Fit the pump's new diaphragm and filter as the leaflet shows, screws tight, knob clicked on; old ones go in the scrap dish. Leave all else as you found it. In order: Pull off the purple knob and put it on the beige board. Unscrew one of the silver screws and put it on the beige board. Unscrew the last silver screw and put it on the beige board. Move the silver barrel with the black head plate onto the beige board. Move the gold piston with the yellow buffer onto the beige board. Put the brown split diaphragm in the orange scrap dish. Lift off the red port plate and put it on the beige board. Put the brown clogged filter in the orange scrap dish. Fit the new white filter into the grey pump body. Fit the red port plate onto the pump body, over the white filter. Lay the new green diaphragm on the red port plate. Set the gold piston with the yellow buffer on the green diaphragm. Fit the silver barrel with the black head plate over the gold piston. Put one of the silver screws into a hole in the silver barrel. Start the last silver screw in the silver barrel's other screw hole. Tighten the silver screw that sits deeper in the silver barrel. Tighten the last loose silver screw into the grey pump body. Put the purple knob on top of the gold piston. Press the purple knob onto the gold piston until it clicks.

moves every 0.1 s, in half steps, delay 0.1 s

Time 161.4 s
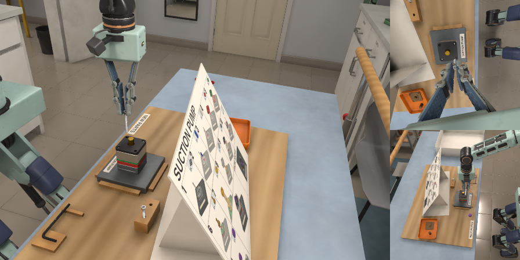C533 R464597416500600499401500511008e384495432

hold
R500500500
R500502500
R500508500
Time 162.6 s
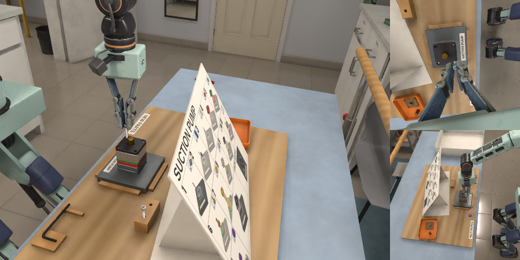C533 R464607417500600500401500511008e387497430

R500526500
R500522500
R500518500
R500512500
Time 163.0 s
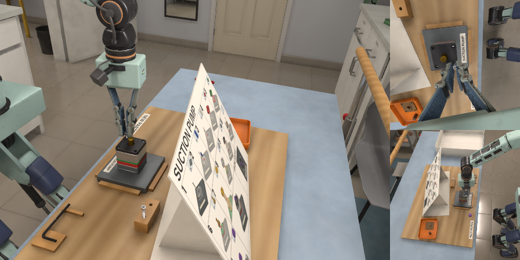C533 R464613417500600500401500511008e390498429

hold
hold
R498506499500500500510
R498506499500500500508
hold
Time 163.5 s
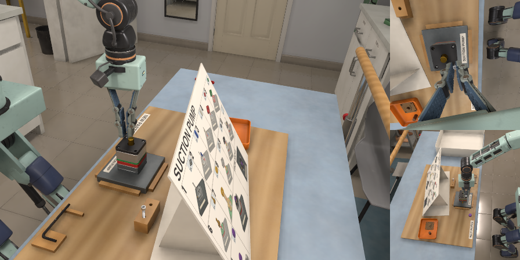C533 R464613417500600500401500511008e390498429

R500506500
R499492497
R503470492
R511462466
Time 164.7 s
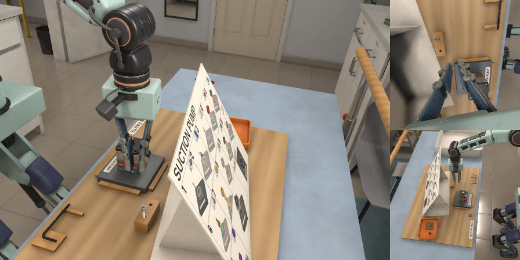C533 R476612381499600500401499511016e402508412

R520524436
R512512462
R506504485
hold
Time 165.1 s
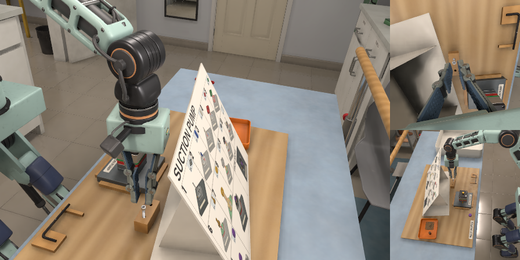C533 R481617366499600500401499511016e408516404

hold
R501500503
hold
R502506501
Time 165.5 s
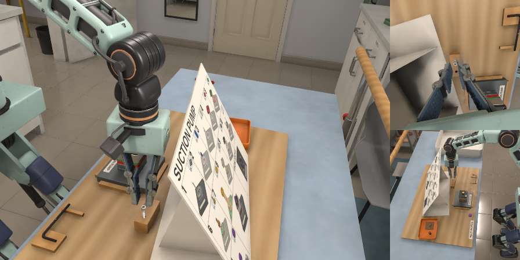C533 R481618366500600500401500511016e408516404

R501518503
R499528502
R499526502
R499518502
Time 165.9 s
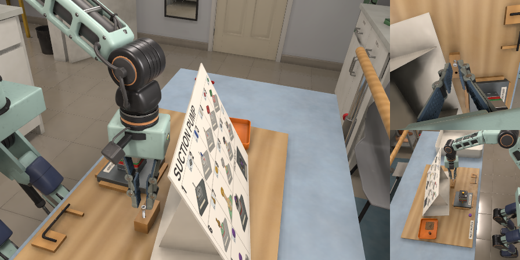C533 R481622366500600500401500511016e409517403

hold
hold
hold
R500500500500500500484
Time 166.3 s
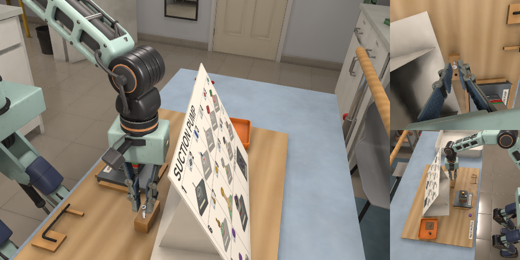C533 R481623366500600500401500511016e409517403

hold
hold
hold
hold
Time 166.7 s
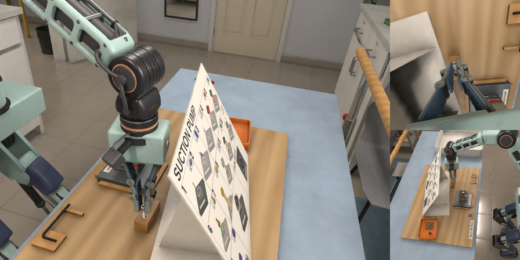C533 R481623366500600500401500511008e409517403

hold
R500494500
R501480498
R501464498
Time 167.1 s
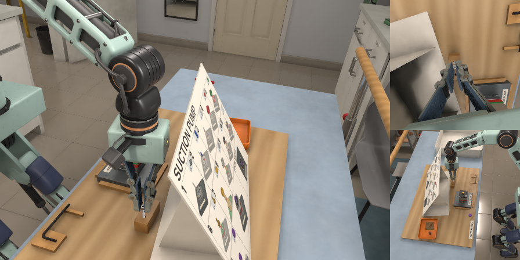C533 R481622366500600500401500511008e409517403

R500456500
R497452515
R490450539
R484448565500492500500
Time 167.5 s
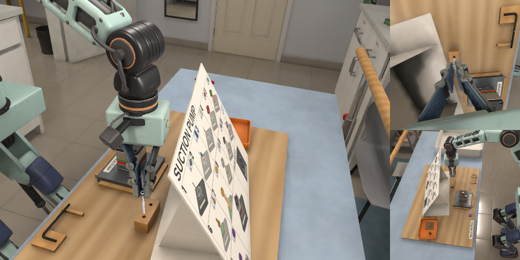C533 R480613368500600500401500511008e407514405

R479448583500478500500
R477450589502454501500
R477454586502424501500
R477458582500404500500
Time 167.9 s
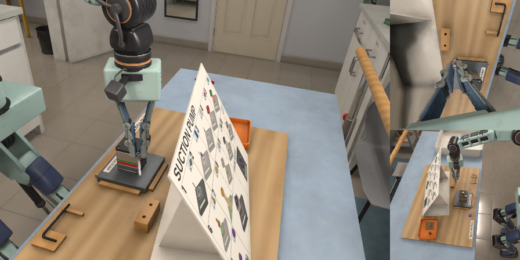C533 R476601386500600500401500485008e398505415

R478464577500400500500
R483482566502416501500
R490510542502446501500
R496520519502470501500
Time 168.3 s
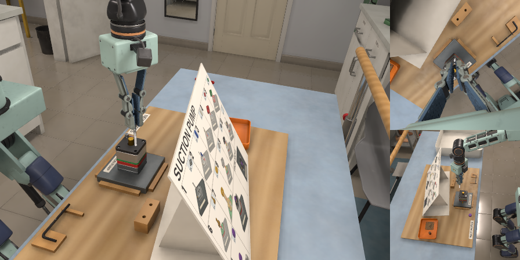C533 R472596402500600499431500428008e390500421

R498512506
hold
hold
hold
R500506500
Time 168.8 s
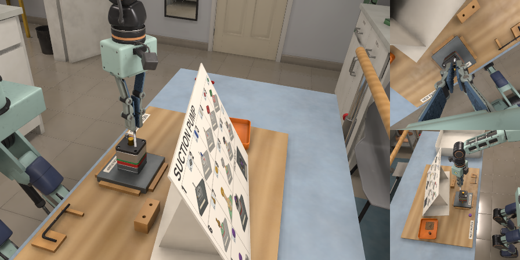C533 R471598403500600500437500422008e390500421

R501514498
R501520498
R500520500
R497522501
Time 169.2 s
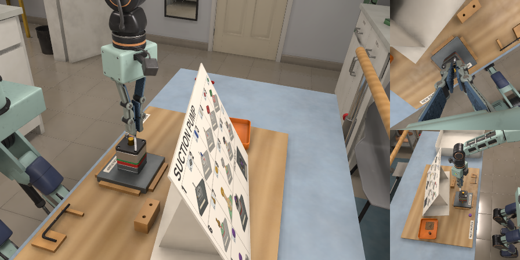C533 R471601403500600500437500422008e391500420

R498528499
R498530499
R500528500
R499526502
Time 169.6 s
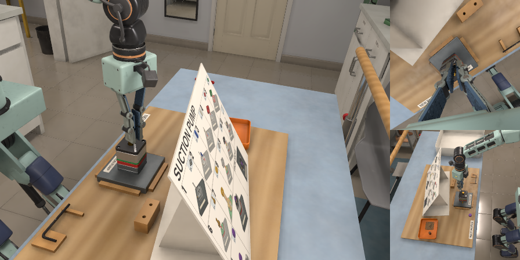C533 R471607403500600500437500422008e393501419

R500526500
R500524500
R500520500
hold
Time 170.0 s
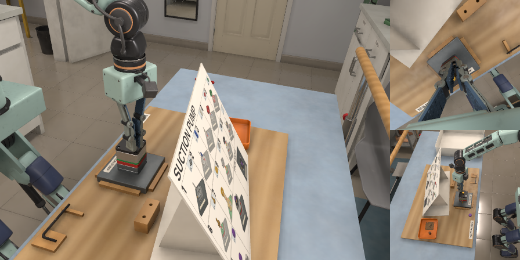C533 R471613403500600500437500422008e394502418

R498502499
hold
hold
R498502499499518502500
R498502499499540502500
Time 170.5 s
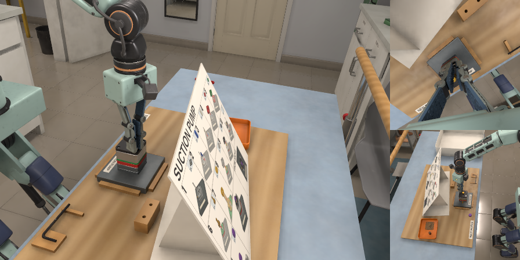C533 R471613403500600500437500422008e395502417

R498502499500574500500
R499502497500604500500
R501502498501616503500
R501502498501620503500
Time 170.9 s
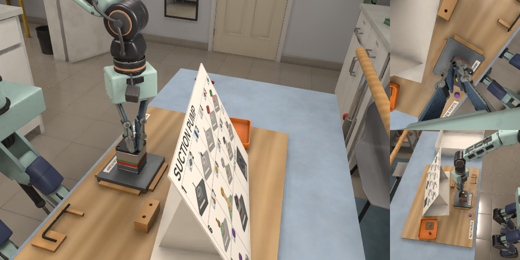C533 R471613403501600500407500463008e395502420

R501502498501622503500
R501502498500620500500
R501502498500620500500
R501502498500620500500
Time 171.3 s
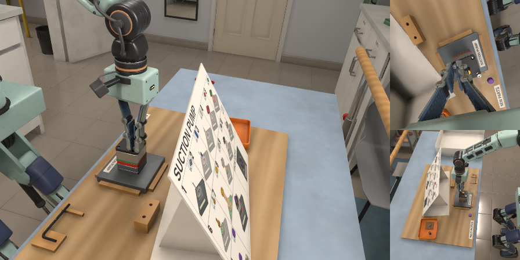C533 R472613403500600500413500550008e397502424

R502502497501620503500
R502502497501620503500
R501502496500620500500
R501502496500622500500
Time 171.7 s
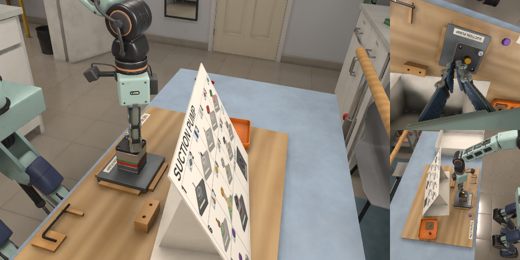C533 R472613403499600500485500599008e399502428

R501502496500622500500
R501502496499620502500
R501502496499620502500
R501502496500620500500
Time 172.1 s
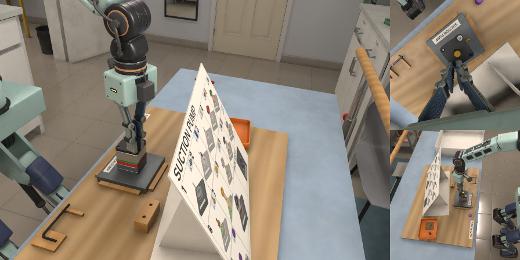C533 R472613403500600500568500573008e400502432

R499502494500620500500
R499502494500620500500
R499502494499618502500
R499502494499620502500
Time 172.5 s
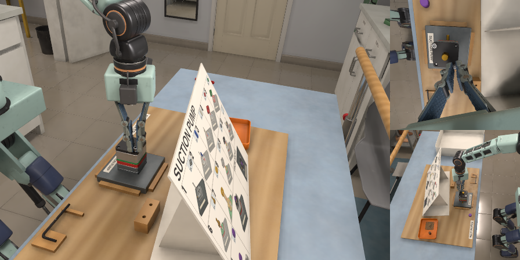C533 R471613403500600501600500492008e401502436

R499502494499620502500
R499502494499620502500
R499502494499620502500
R499502494499612502500
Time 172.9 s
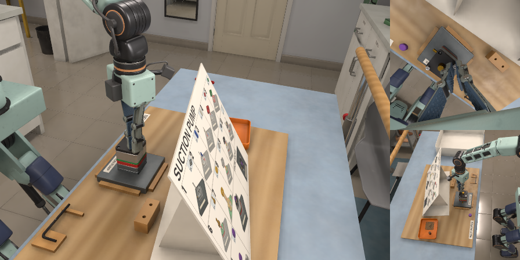C533 R471613403500600500556500417008e403502440

R499502494499570502500
hold
R499502494498504499500
hold
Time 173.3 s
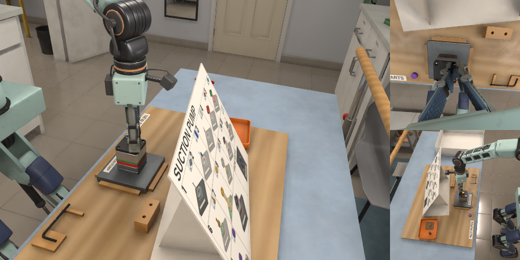C533 R471613403500600500506500400008e404503443

hold
R501502496500482500510
R501502496500460500506
R502504497500426500500
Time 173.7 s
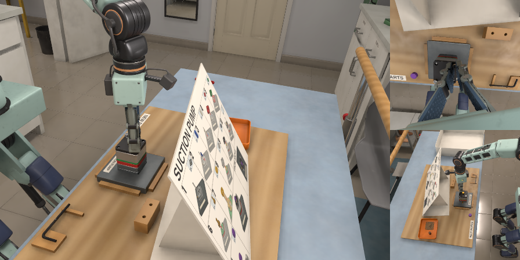C533 R471613403501600500511500401010e404503443

R500504500498396499500
R500502500498382499500
R500498500498380499500
R502498501498382499500
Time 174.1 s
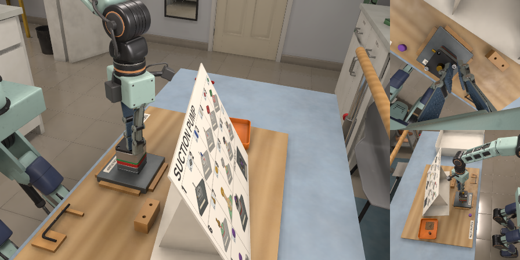C533 R471614403500600500572500431014e403502439

R500500500500382500500
R500500500500382500500
R500500500501382498500
R499500502501380498500
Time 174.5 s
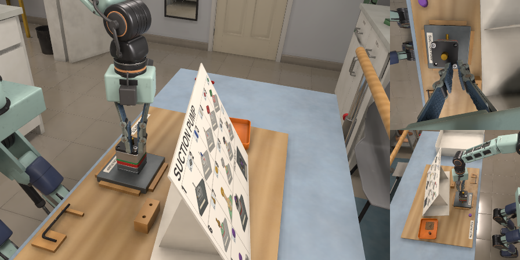C533 R472614403500600500599500512014e401502435

R500500500498380499500
R500500500498380499500
R500500500500380500500
R500500500500382500500
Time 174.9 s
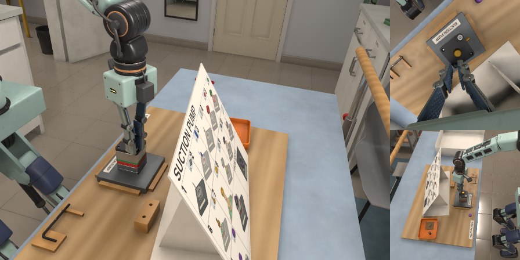C533 R471614403500600500551500586014e400501431

R500500500500380500500
R500500500498380499500
R500500500499382497500
R499500502501380498500
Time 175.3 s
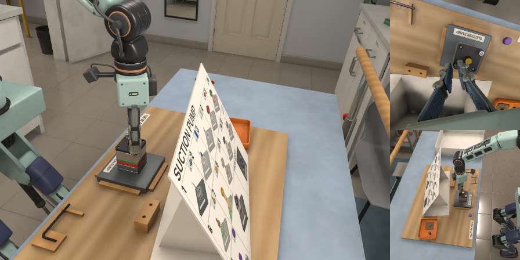C533 R472614403500600500465500594014e398502427

R500500500500380500500
R500500500498380499500
R500500500498382499500
R500500500498382499500
